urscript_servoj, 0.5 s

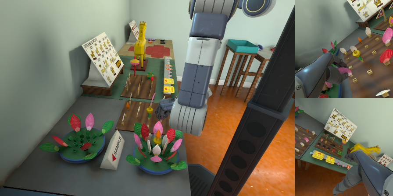R joints 0 105 98 110 -74 -103 -133, 362 -401 401, 0 0 -100, 91 42 0, 96, tips 15 -12 123, 21 106 124, 4 106 125, -13 107 122, -28 104 102. L joints -61 -19 -11 93 -50 -95 116, 255 121 85, 19 14 -97, -75 -61 -24, 1, tips 15 -38 124, 24 -54 125, 6 -54 126, -10 -40 63, -21 -39 56. Torso joints 706. Base. Camera -132 666 604, 57 -63 -53, -72 -69 5
servoj([-0.0041, 1.8302, 1.7182, 1.9220, -1.2935, -1.7916, -2.3140]) # right
rq_move(0) # right
set_thumb([0.015, -0.012, 0.123]) # right
set_index([0.021, 0.106, 0.124]) # right
set_middle([0.004, 0.106, 0.125]) # right
set_ring([-0.013, 0.107, 0.122]) # right
set_little([-0.028, 0.104, 0.102]) # right
servoj([-1.0625, -0.3286, -0.1848, 1.6192, -0.8773, -1.6615, 2.0207]) # left
rq_move(252) # left
set_thumb([0.015, -0.038, 0.124]) # left
set_index([0.024, -0.054, 0.125]) # left
set_middle([0.006, -0.054, 0.126]) # left
set_ring([-0.010, -0.040, 0.063]) # left
set_little([-0.021, -0.039, 0.056]) # left
set_torso([0.706])
set_base([0.000, 0.000, 0.0000])

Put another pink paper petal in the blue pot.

servoj([-0.8274, -0.2422, 0.1738, 1.8321, -0.6645, -1.5870, 1.5703]) # left
rq_move(255) # left
set_thumb([0.015, -0.042, 0.123]) # left
set_index([0.023, -0.052, 0.125]) # left
set_middle([0.006, -0.052, 0.124]) # left
set_base([0.000, 0.000, -0.0003])
